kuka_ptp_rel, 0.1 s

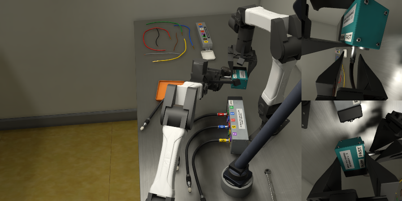R joints -27 -6 109 77 87 25, 255 -368 128, 3 5 -100, 80 60 5, 60. L joints 62 54 67 -11 78 90, 314 -347 105, 24 -91 -34, -17 31 -94, 36. Camera -371 681 969, 58 -52 -63, -70 -71 -6

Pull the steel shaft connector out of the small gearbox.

R: GRIP(49.5)
L: PTP_REL {A1 0.02, A2 0.00, A3 0.08, A4 0.22, A5 0.09, A6 0.00}
L: GRIP(1.2)
